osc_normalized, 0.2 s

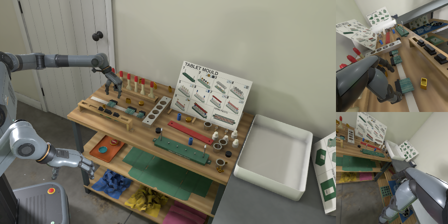R 355 -491 337, 0 0 -100, 100 0 0, 96, tips 17 -13 122, 29 106 123, 6 107 125, -18 107 121. L 621 262 67, -15 -20 -97, -82 57 1, 40, tips 17 -7 124, 27 -84 125, 6 -44 75, -13 -40 67. Base. Camera 414 -1166 1161, 28 71 -65, 95 -32 7

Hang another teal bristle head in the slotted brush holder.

[0.000, 0.000, 0.000, 0.000, 0.000, 0.000, -1.00, 0.000, 0.000, 0.000, 0.000, 0.000, 0.000, 0.000, 0.000, 0.000, 0.000, 0.000, 0.000, 0.015, 0.026, -0.121, -0.043, 0.041, -0.007, 0.15, 0.000, 0.000, 0.000, 0.000, 0.000, 0.000, 0.000, 0.000, 0.000, 0.000, 0.000, 0.000, 0.000, 0.000, 0.000]
